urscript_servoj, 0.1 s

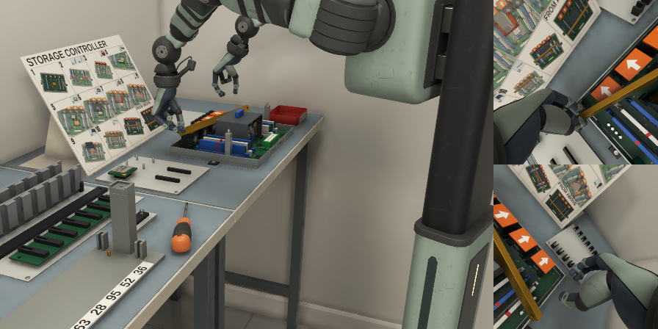R joints 109 -8 -7 55 -17 -29 -2, 656 -133 99, -23 -9 -97, 91 34 -24, 30, tips 13 18 104, 19 61 105, 5 61 105, -8 33 55. L joints 105 5 32 60 45 -38 -4, 558 151 63, -57 -22 -80, -72 -34 60, 0, tips 13 -35 104, 21 -46 106, 4 -30 97, -8 -36 47. Torso joints 805. Base. Camera -434 1052 481, 61 -71 -36, -75 -66 2
servoj([1.8962, -0.1311, -0.1306, 0.9625, -0.2908, -0.5142, -0.0431]) # right
rq_move(159) # right
set_thumb([0.013, 0.018, 0.104]) # right
set_index([0.019, 0.061, 0.105]) # right
set_middle([0.005, 0.061, 0.105]) # right
set_ring([-0.008, 0.033, 0.055]) # right
servoj([1.8249, 0.0921, 0.5546, 1.0448, 0.7916, -0.6707, -0.0671]) # left
rq_move(255) # left
set_thumb([0.013, -0.035, 0.104]) # left
set_index([0.021, -0.046, 0.106]) # left
set_middle([0.004, -0.030, 0.097]) # left
set_ring([-0.008, -0.036, 0.047]) # left
set_torso([0.805])
set_base([0.000, 0.000, 0.0000])

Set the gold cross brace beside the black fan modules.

servoj([1.9087, -0.1302, -0.1297, 0.9675, -0.2937, -0.5224, -0.0423]) # right
rq_move(158) # right
set_thumb([0.012, 0.018, 0.104]) # right
set_index([0.020, 0.061, 0.105]) # right
set_middle([0.006, 0.060, 0.105]) # right
set_ring([-0.008, 0.034, 0.055]) # right
servoj([1.7819, 0.0553, 0.5095, 0.9271, 0.7868, -0.8071, -0.1133]) # left
rq_move(253) # left
set_thumb([0.013, -0.061, 0.091]) # left
set_index([0.014, -0.024, 0.094]) # left
set_middle([0.004, -0.029, 0.097]) # left
set_ring([-0.008, -0.037, 0.047]) # left
